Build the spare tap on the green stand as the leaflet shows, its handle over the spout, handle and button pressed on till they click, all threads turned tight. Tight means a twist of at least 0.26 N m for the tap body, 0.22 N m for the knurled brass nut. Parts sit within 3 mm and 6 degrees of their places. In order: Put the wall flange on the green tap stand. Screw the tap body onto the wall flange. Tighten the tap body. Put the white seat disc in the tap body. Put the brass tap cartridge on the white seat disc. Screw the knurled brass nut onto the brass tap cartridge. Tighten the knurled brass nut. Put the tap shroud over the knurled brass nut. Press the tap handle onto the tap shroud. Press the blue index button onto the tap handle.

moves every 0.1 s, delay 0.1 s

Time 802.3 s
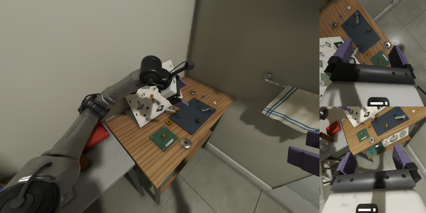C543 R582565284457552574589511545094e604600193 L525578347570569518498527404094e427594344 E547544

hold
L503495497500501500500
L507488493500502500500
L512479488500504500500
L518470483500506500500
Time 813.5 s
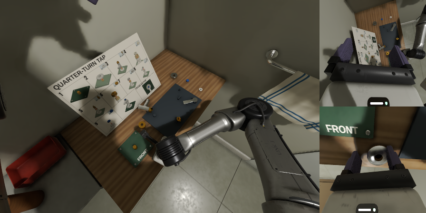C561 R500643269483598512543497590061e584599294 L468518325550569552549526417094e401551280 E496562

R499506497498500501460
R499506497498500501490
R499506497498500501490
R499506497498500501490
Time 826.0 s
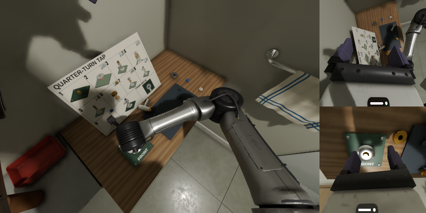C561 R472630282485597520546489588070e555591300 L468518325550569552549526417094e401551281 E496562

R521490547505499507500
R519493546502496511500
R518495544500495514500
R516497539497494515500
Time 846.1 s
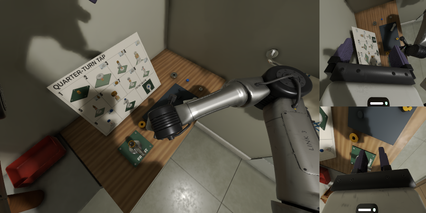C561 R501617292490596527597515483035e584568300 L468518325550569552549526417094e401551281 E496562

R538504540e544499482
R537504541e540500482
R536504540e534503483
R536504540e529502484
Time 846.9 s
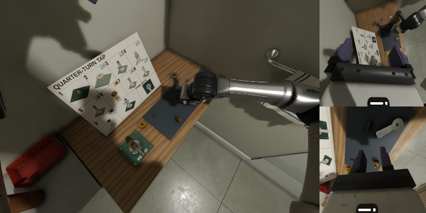C561 R533621327489595531597517484037e615570286 L468518325550569552549526417094e401551281 E496562

R537510538490500496500
R537511537488500495500
R536512535486500495500
R531512531487500496500
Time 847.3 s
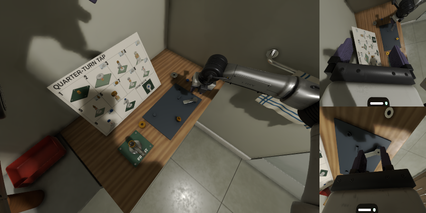C561 R549625343494599516598509482037e615570285 L468518325550569552549526417094e401551281 E496562

R526513526490500496500
R518513518494500497500
R511512512
R506509506
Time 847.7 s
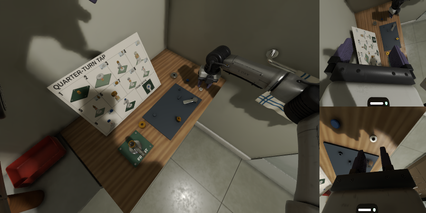C561 R561631355499600500598501482037e609573289 L468517325550569552549526417094e401551280 E496562

R502505502
R500502501
hold
hold
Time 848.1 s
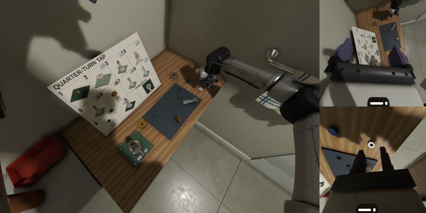C561 R562633357500600500598500482037e608574290 L468518325550569552549526417094e401551281 E496562

hold
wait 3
R500504500
R499509501
R498515501499501500500
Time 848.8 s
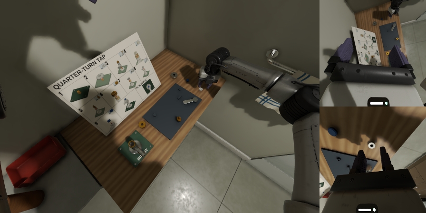C561 R562634357500600500598500482037e608574290 L468518325550569552549526417094e401551281 E496562

R498518502
R499517501
R500514500
R501510500
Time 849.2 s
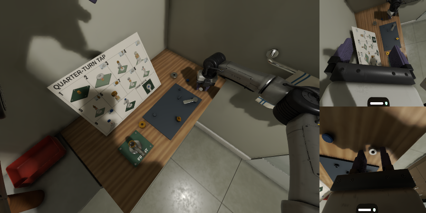C561 R562642357500600499598500481037e606578291 L468518325550570552549526417094e401551281 E496562

R500506500
R500503500
R500501500
hold
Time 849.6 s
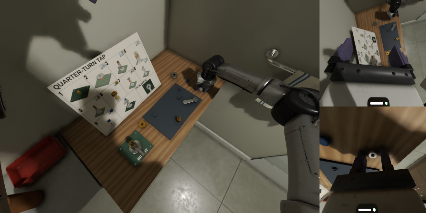C561 R562644357500600499598500481037e606580291 L468518325550569552549526417094e401551281 E496562

R500500500500500499463
hold
hold
hold
hold
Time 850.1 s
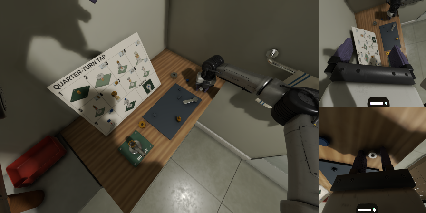C561 R562644357501600499598499481035e605579291 L468518325550569552549526417094e401551281 E496562

hold
hold
hold
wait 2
R500491500
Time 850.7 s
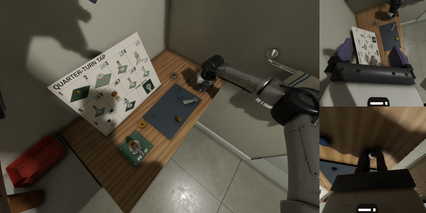C561 R562644357501600500598499481019e605579291 L468518325550569552549526417094e401551281 E496562

R498481499501500500500
R491473494505499502500
R483471486509498504500
R474474478513498506500e522486487
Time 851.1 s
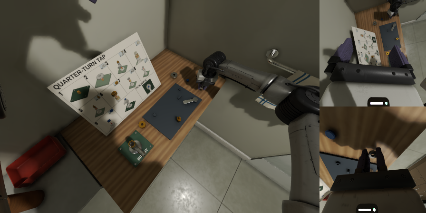C561 R560637356499600503598501481019e608576290 L468517325550569552549526417094e401551280 E496562

R466479472515498506500e520489487
R462483468514497505500e512492492
R460486467512497505500
R460488466508497503500
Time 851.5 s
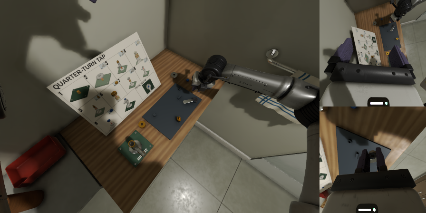C561 R549628347492597521598511485019e615571285 L468517325550569552549526417094e401551281 E496562

R460489465505496502500
R460490464502496500500
R460492464501497499500
R460493464500497499500e475494515
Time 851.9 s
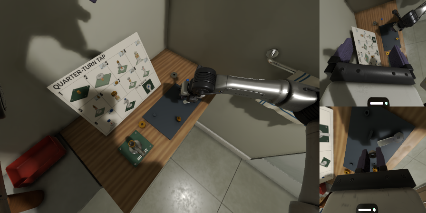C561 R529622329487594532598516493019e612570288 L468517325550570552549526417094e401551281 E496562

R460493463500497499500e472494516
R461493463500497499500e469494516
R461494463499497499500e463495516
R461495463497496498500e459497516
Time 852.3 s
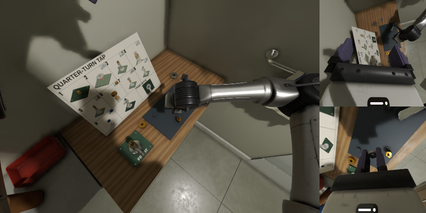C561 R514620315487594532599515496019e599568294 L468518325550570552549526417094e401551281 E496562

R460496462495496497500e454496514
R460497462493497496500
R462498461490497495500
R462496461488497495500
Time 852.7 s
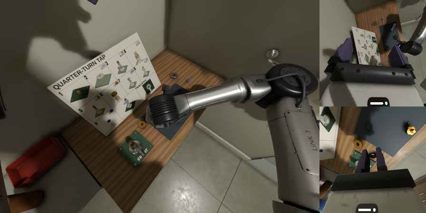C561 R495617297490596525599510501019e580566301 L468518326550570552549526417094e401551280 E496562

R462499462486497494500
R466500465487497495500
R471501470489497496500
R479503478493498497500
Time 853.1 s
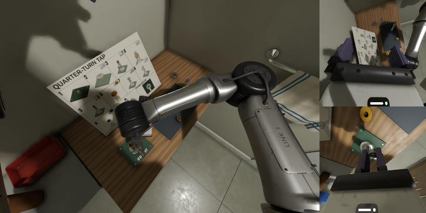C561 R479616280497600506600502505019e558567302 L468517325550570552549526417094e401551280 E496562

R485503485497499499500
R492503492499499500500
R497503497
R499502499
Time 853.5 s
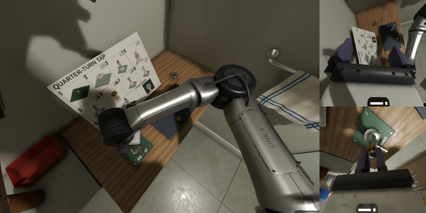C561 R472617273500600500600500507019e549569302 L468517325550570552549526417094e401551281 E496562

hold
hold
hold
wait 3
R500502499492500500500
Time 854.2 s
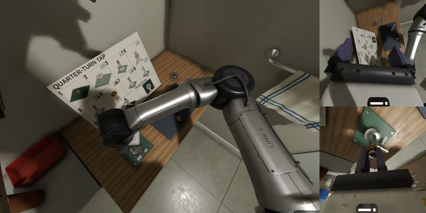C561 R472618273500600500600500507019e548569302 L468517325550569552549526417094e401551281 E496562

R500504498486500499500
R500505499490500499500
R500504499
R501503500
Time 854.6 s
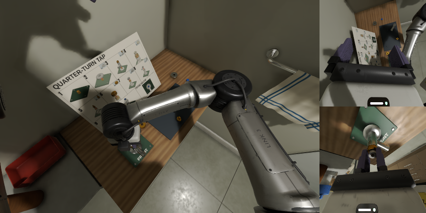C561 R472619272501599486600500507019e550574302 L468517325550569552549526417094e401551280 E496562

hold
R500501502
R499500503
R500500502504500500500
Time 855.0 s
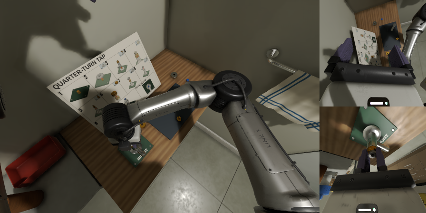C561 R472620273501599486600500507019e550574302 L468517325550569552549526417094e401551281 E496562

R500500501508501501500
R500501500509500501500
R500501500509500501500
hold
